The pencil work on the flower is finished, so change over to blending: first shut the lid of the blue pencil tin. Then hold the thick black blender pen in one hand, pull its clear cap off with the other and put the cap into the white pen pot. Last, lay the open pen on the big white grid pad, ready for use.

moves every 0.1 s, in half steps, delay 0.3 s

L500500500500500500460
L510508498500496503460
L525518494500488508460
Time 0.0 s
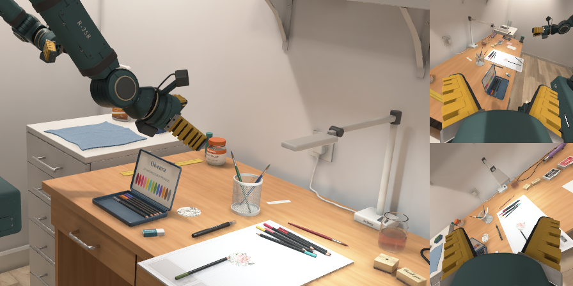C518 R495581536573544552539536415087e408495493 L403574668580529447446497416087e324509639

L544530487499480516500
L556538485500474520500
L563542484499470521500
L563544484500470523500
L565546482499470524500
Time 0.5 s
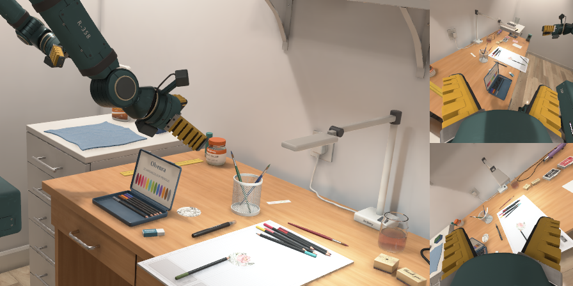C518 R495581536573544552539536415087e408495493 L408577666582534453453493412087e326508638

L563544484499470524460
L563544484500468523472
L563544484500468523500
L565544482500470523500
L566542483500470523500
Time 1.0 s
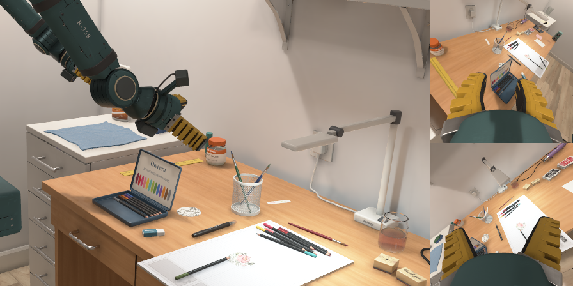C518 R495581536573544552539536415087e408495493 L427590662582552477483484403049e334508638

L566544483500470523500
L566544483500468523500
L563544484499468521500
L561542484499472521500
L562542482499472521500e626508402
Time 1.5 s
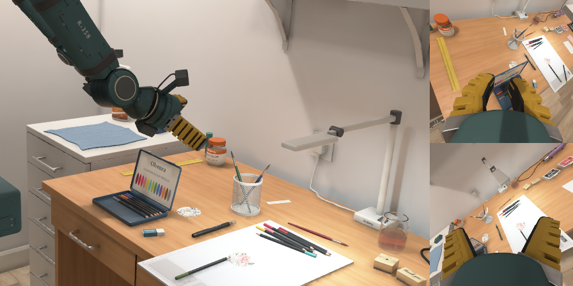C518 R495581536573544552538536415087e408495493 L444602657573568498513484402025e348511637

L562538482499472521500e628518382
L562542485500470523500e635538361
L563542486500470523500
L563542484500470523500
L565540482500470523500
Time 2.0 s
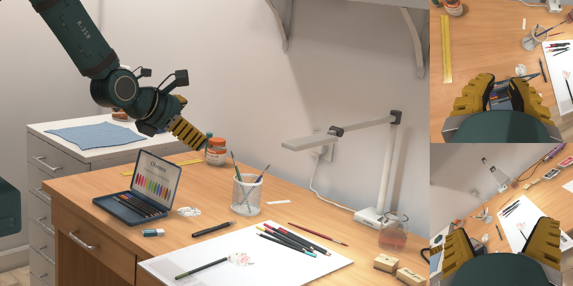C518 R495581536573544552538536415087e408495493 L458613653558580512538486408025e377514618

L559536482502474521500
L545530488502480516500
L528522494502486510500
L513512496
hold
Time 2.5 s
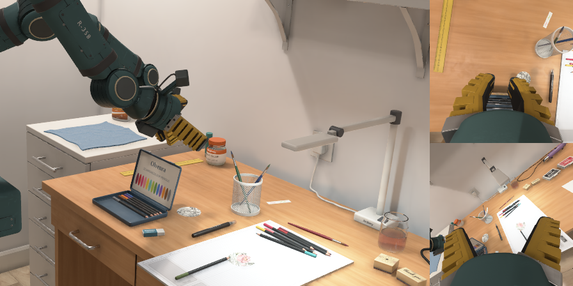C518 R496582536573544552538536415087e408495493 L476624648534590525563498423025e405537585

L500498500
hold
L500510500
L497534497
L490550490499498501500e508522494
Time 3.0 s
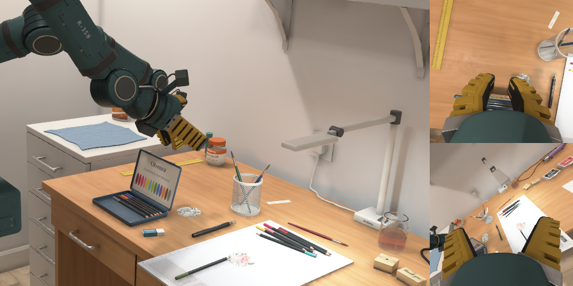C518 R495581536573544552539536415087e408495493 L479626648530591527567500426025e409545581

L474550478e504508484
L458538462499500501500e493484476
L447514451497502503500
L438506443
L437512442497500503500
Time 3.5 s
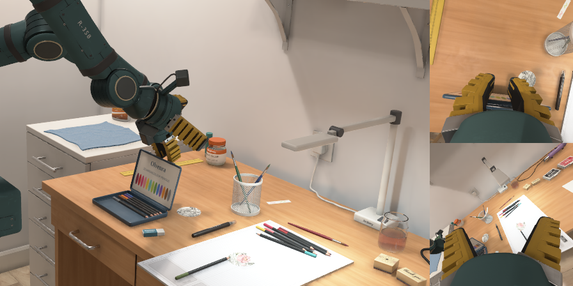C518 R496582536573544552539536415087e408495493 L475636644530592527568500426025e410547580

L440518444497500503500
L443528447496500504500
L448542453
L454554458
L464560468499498501500
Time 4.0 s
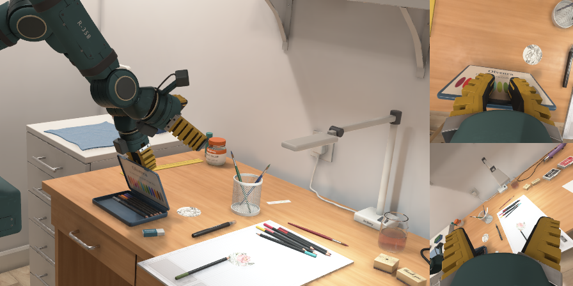C518 R495581536573544552539536415087e408495493 L459639630528593525567500426025e404536574

L476558479
L486554486499500501500
L491542492
L496534496
L499528499
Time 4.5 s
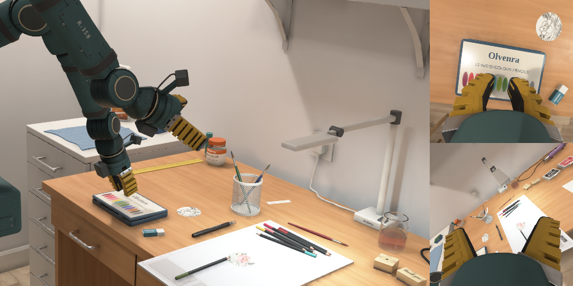C518 R495581536573544552539536415087e408495493 L450652621526594524567500426025e404534581

L499524499
hold
L500508500499500501500
hold
hold
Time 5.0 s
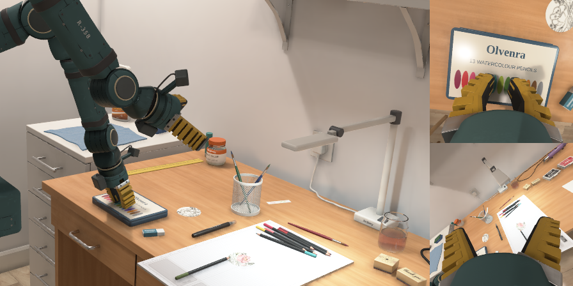C518 R495581536573544552539536415087e408495493 L448661620526594523567500426026e406538591

hold
hold
Le499502524
Le495500537
Le494502547
Le491502555
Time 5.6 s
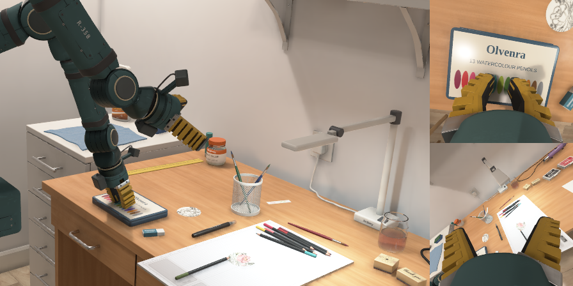C518 R495581536573544552539536415087e408495493 L448661620526594523567500426026e406538590

R501500501499496499460 L503498497e487496557
R499504504499488496460 L513476493e481484540
R497504506498480493460 L531456483e478478529
R497504506496472490500 L553450468
R499506510494466489460 L572462458
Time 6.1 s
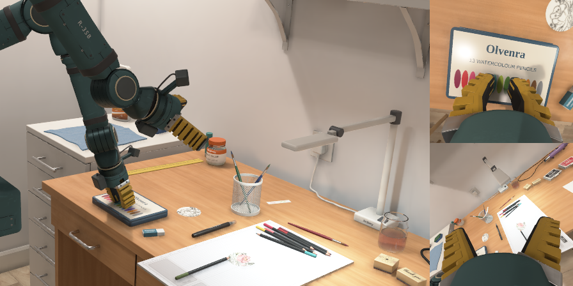C518 R495581536573544553540536415087e409495493 L448661620525594523567500426025e403537602

R497508511494466489471 L581484454
R499508510494466489500 L587498451501500499500
R497508509494466489500 L588502446
R497508509497464489500 L590502445
R496506510497464489500 L590504448
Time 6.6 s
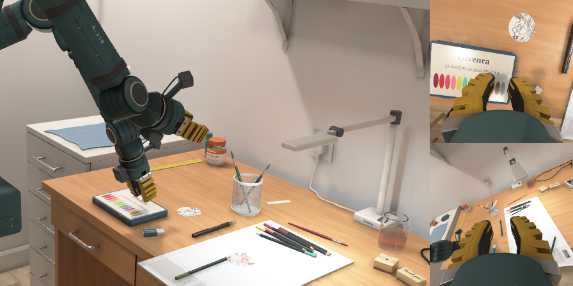C518 R495583538559540570565527429032e414497492 L465651610525594523567500426025e401537608

R496506510494466489500 L588502449
R494508509494466489500 L586502449501498499500
R496506507496470490500 L577502455
R500506506496478493500 L558502467
R499502504497484494500 L538500478
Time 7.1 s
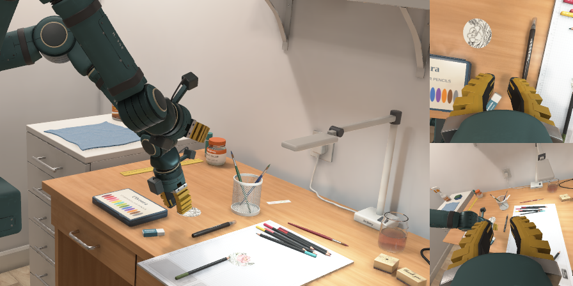C518 R494585541539539583587516453032e421500492 L489652596526594524567500426025e410553602

R497500503 L518500490
R500500500
hold
hold
L506520503
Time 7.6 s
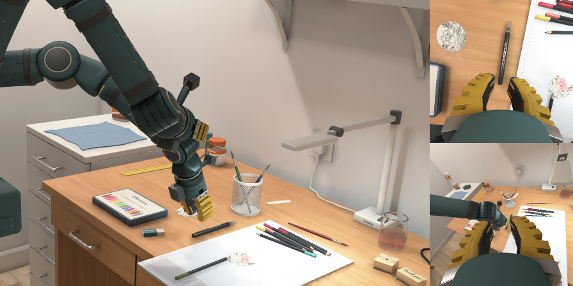C518 R493586542528540588593510466032e425502492 L500652589526594524568500427025e415567594

L511540505
L513554507500502500500
L516550507
L511542505
L509532506
L506516506
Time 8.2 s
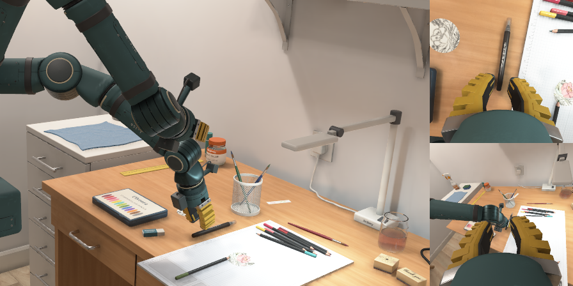C518 R493586542528540588593510466032e426502492 L502659590526594524568500426025e416575593

hold
hold
hold
hold
hold
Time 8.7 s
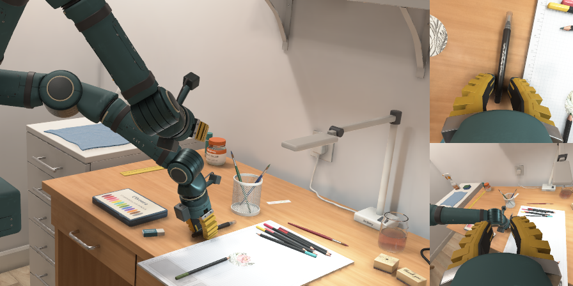C518 R493586542528540588593510466032e426502492 L504666592526593524567500426025e416584592

L500500500500500500500
hold
hold
hold
hold
L501504501
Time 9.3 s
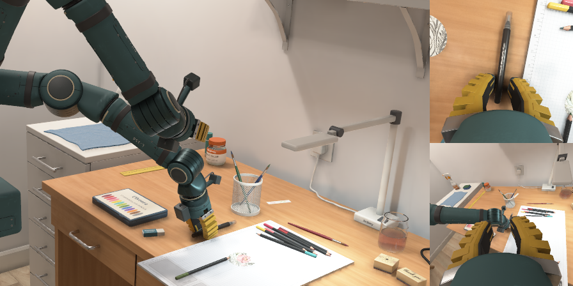C518 R493586542528540588593510466032e426502492 L504666592526594524567500426025e416583592

L503506500501500501482
hold
hold
L500506500
hold
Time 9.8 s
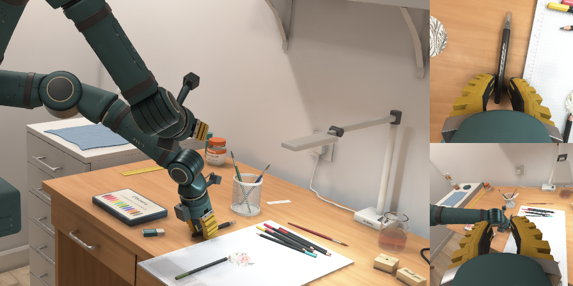C518 R493586542528540588593510466032e426502492 L504666592526594524567500426025e416584591

hold
hold
hold
L493480504501504499497
L483454509503512500504
L472438517503522500500
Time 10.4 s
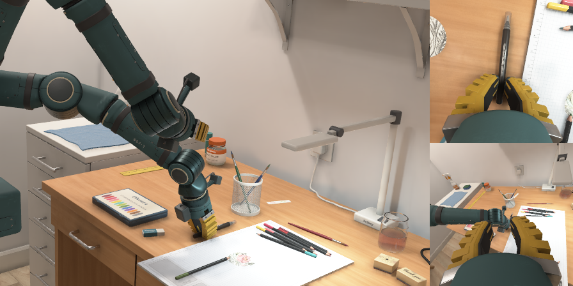C518 R493586542528540588593510466032e426502492 L505666591526593524567500426011e416585591

R499502501500498500500 L461444520504530501500
R495510514499492496500 L455458523504536501500
R492522528497484494500 L452470526504538501500
R486532543496474493500 L452476526506538500500
R484538551496468490500 L454476525507536501500
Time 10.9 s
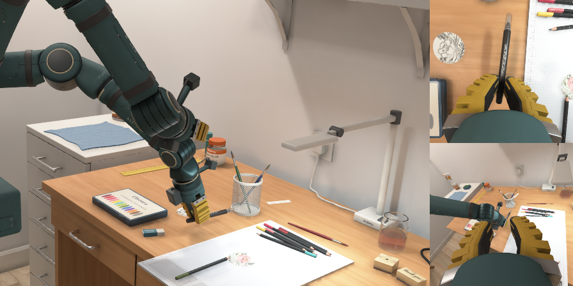C518 R493586542527540588594510466032e426502492 L499655594530593522555502417009e414566599

R481542554494466489500 L452476523506536503500
R480544555494466489500 L451474525504538501500
R480542555494466489500 L452476526506538500500
R480542555494466489500 L454476525506536500500
R481542554494466489500 L455478523504536501500
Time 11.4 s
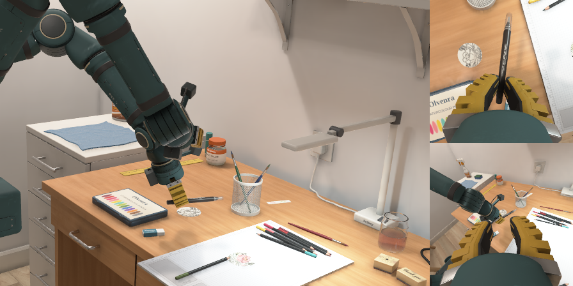C518 R490594553509542591599502489032e435507495 L486648601536592516524507403010e406549611

R481540554496466487500 L454478525504536501500
R481542557496466487500 L452476526506538500500
R484542554494466489500 L454476525506538500500
R481542554494466489500 L452476523506538500500
R481540554494466489500 L452478526504536501500
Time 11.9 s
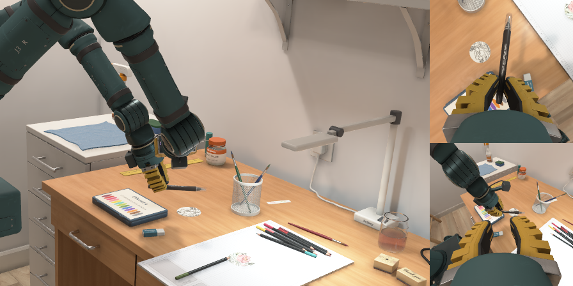C518 R484606568485546587597491521032e447515501 L473642608540591507490512401010e396538622

R481542554494466489500 L454476525504536501500
R481542554493468487500 L454476525507536501500
R482540553494468489500 L455478523506536500500
R482538550496470490500 L455478520504534501500
R485532541496474490500 L464484520504528501500
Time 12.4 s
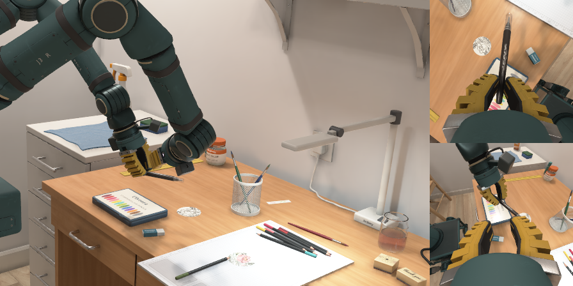C518 R480616581466552578586484548032e457524513 L462636614541591499460517410010e382532635

R491522530496482493500 L475488515503520500500
R496512513 L486494506500512500500
hold
R501500499500500500500
hold
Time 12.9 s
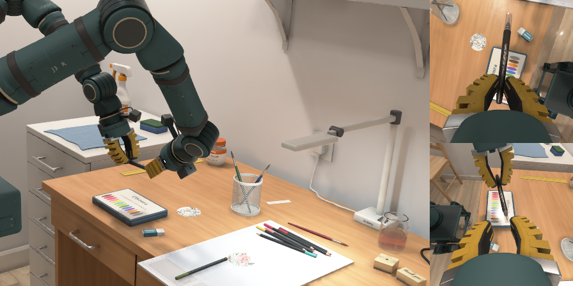C518 R476626595451560563567480571032e462532525 L451630620540591491435521427010e370531645

R500500500
R497502503
R490516519
R482530533
R479532536
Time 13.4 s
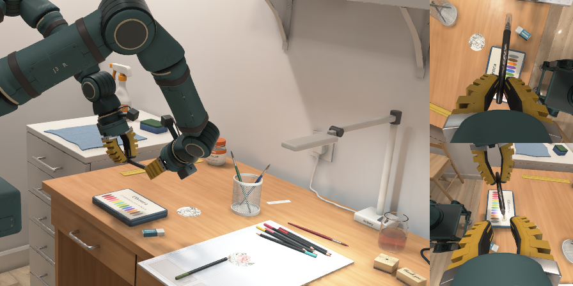C518 R475627595451560563566480572032e462532526 L450630620539591490433521429010e369531646

R482526527
R489512514
R496504504
hold
R500500500500500500474
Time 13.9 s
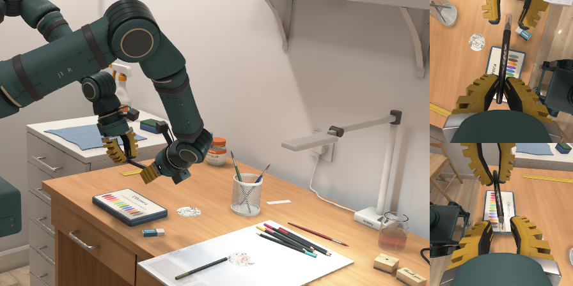C518 R472633602451560563567480572032e464537530 L450630620539591490433521429010e369531646

hold
hold
hold
hold
hold
hold
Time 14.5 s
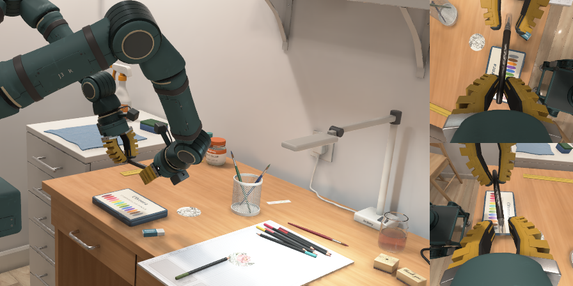C518 R471633602451560563567480572016e464537531 L450630620539591490433521428010e369531646

hold
R506500494
R515500487
R525500477
R532502470
R534500471
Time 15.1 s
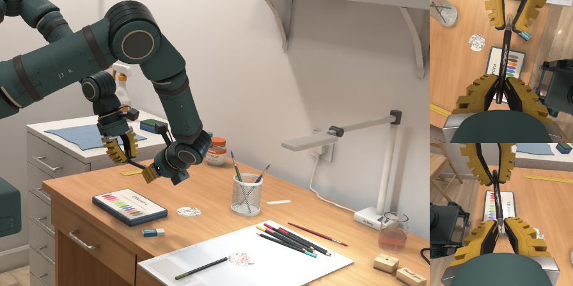C518 R471633602450560563566480572010e464537530 L450630620540591489433521429010e369531646

R529500476
R517500486
R506500494
hold
hold
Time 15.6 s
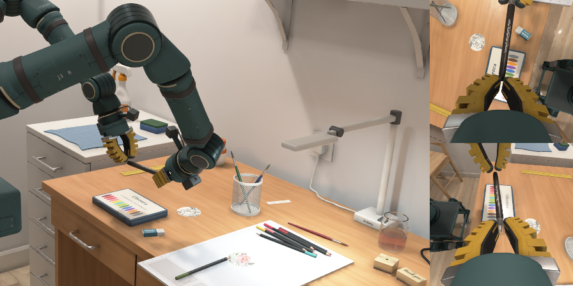C518 R479633595451560563567480572010e465538527 L450630620539591490433521428005e369531646

L515490487500500500521
L531480474500498500500
L542482465499498499500
L546490461497498497500
L543496464
L534498471499498499500
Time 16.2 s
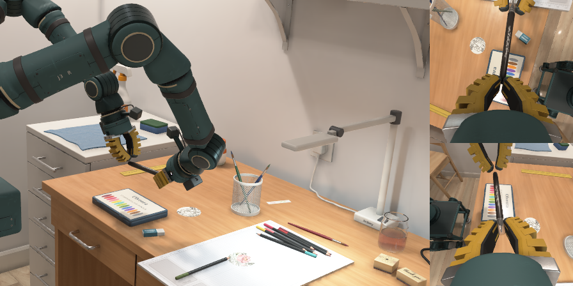C518 R479633595451560563567480572010e465538527 L452628618539591490433521428005e371531644

L518498484
L506498494
hold
hold
L500510500
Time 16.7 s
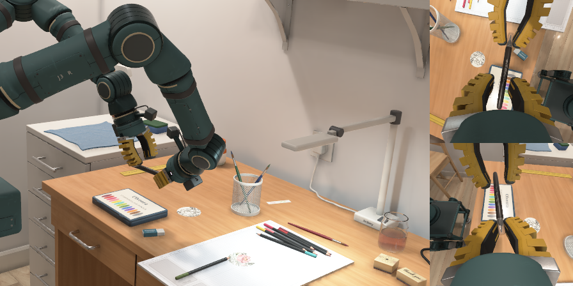C518 R479633595451560563567480572010e465538527 L462626609541591489435520427027e378534640

L499520501
L500524500501502501500
L499520499
L499512499
hold
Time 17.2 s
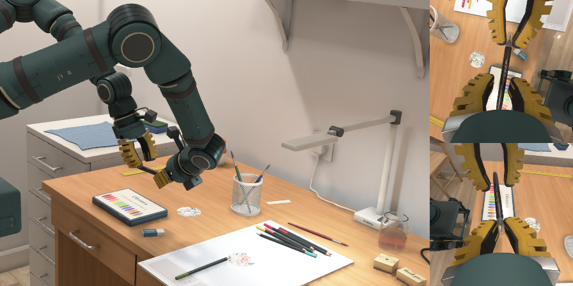C518 R479633595451560563567480572010e465538527 L462628609541591489435520427027e379534640

hold
L500500500500500500479
hold
hold
hold
hold
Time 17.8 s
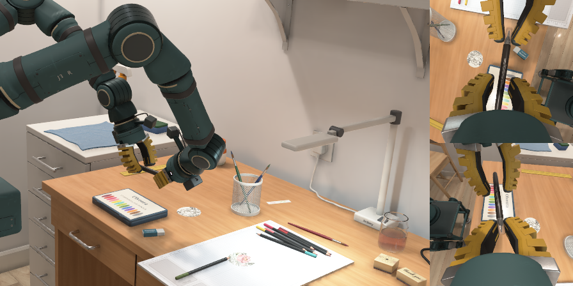C518 R479633595451560563567480572010e465538527 L462631609540591489434520427027e380536640

hold
hold
L500500500500500500497
L500500500500500500504
hold
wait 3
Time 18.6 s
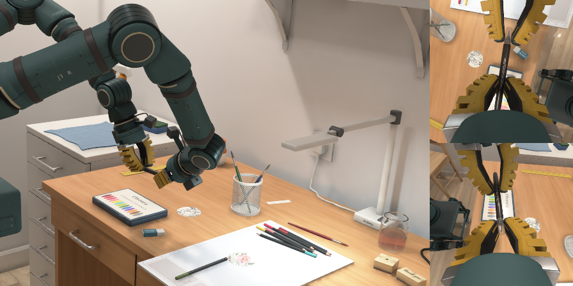C518 R479633595451560563567480572010e465538527 L462631609540591489434520427010e380535640

hold
R506500494
R513500490
R521500481
R527500476
R527500476
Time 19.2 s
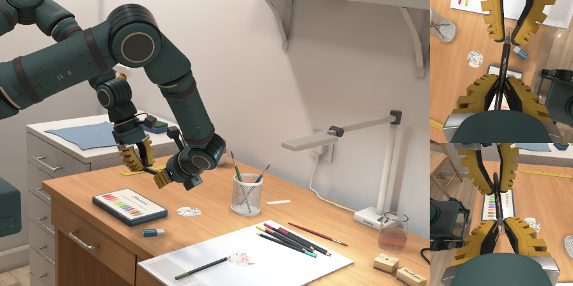C518 R479633595451560563566480572010e465538527 L462631609540591489434520427009e380535640

R522500480
R514502488
hold
R500500500
R500500500
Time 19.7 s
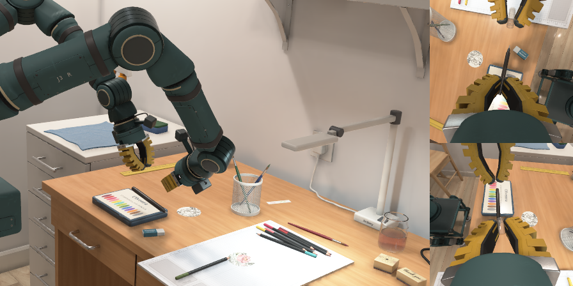C518 R485633589451560563566480572010e466539525 L462631609540591489434520427003e380535640

hold
hold
hold
R503500503499500499500 L499504501499500501525
R517500517494504492500 L497524511494498506500
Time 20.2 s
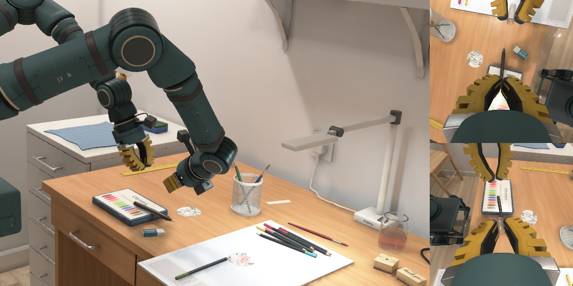C518 R486633589451560563567480572010e466540525 L462631609540591489434520427003e380535640

R533502535491506483500 L496546521490496510500
R549504553485510475500 L495564528485494513500
R560506561481512471500 L492568528483494514500
R566504564480514469500 L492562526486494514500
R566502564481514468500e478502577 L495550520490496510500
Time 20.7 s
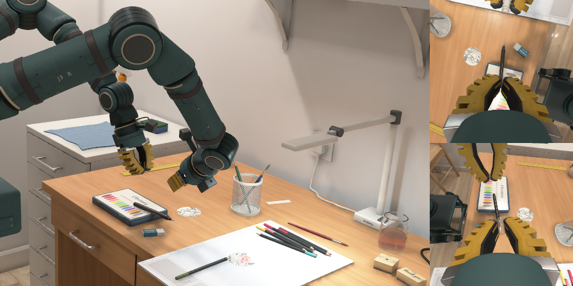C518 R489633592456565562567478571010e466539528 L462636611537592486435515426009e381541643

R565504563480514466500e470504588 L497528511494498506500
R565504566480514466500e465512597
R565504566480514466500e460522601
R566504564480514466500e459534600
R566504564480514466500e458550598
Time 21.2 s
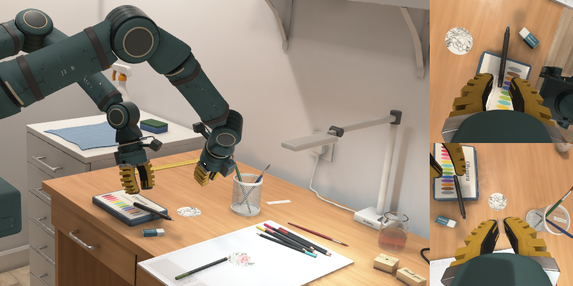C518 R506635609483584552568472568010e461540546 L460650617528593478437500422030e381556651

R566504564480514466500e460566593
R567502565481514465500e463584584
R565504563483512466500e474602567 L500500500
R546516547485510475500
R530528532491506483500
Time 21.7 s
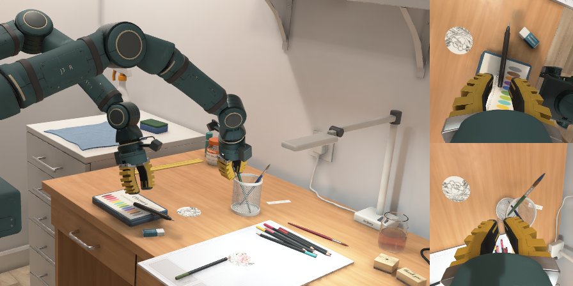C518 R524636625515592536567464565010e451551572 L460650617528593478437500422030e381556651

R516536513497504492500
R504536504
R500524500
hold
hold
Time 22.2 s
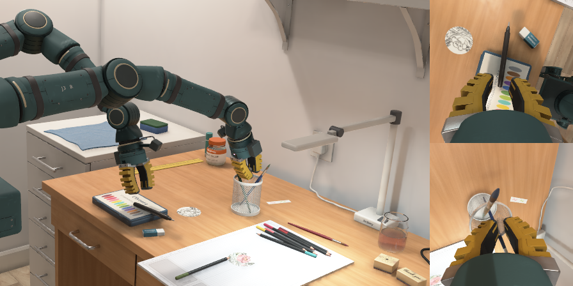C518 R534639636534591524564459565010e449574581 L460650617528593478437500422030e381556651

hold
R500500500500500500514 L506516494
L513534487500498500500
L518544481
L517540486
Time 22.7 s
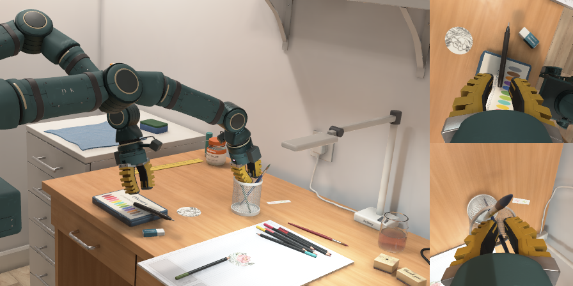C518 R534644636535591524564458564010e449576581 L460650617528593478437500422030e381556651

L514534488
L508528491
L504516496
hold
L500506500500500500490
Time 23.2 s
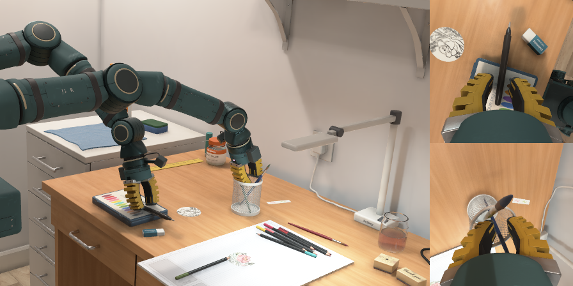C518 R534644636535591524564458564022e449576581 L464659613528593478438500422030e387563647

L500506500500500500490
L500506500500500500490
hold
L500506500500500500484
hold
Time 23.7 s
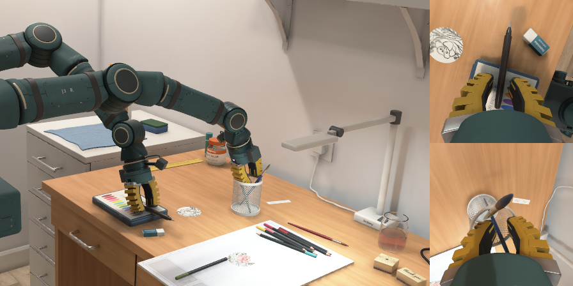C518 R534643636535591524564458564022e449576581 L465661613528593478438500422030e388564647

hold
hold
hold
hold
hold
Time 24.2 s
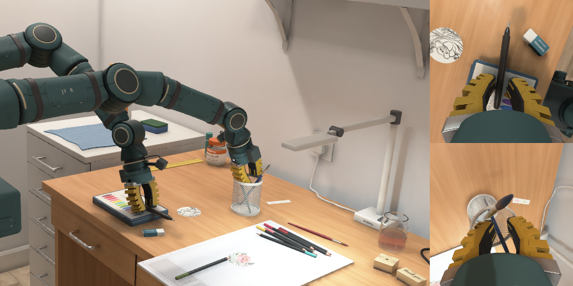C518 R534643636535591524564458564022e449576581 L465661613528593478438500422022e388564647

hold
R503486500
R503462500
R497432497e485450510
R493414490
R485416475500504500500 L499496501
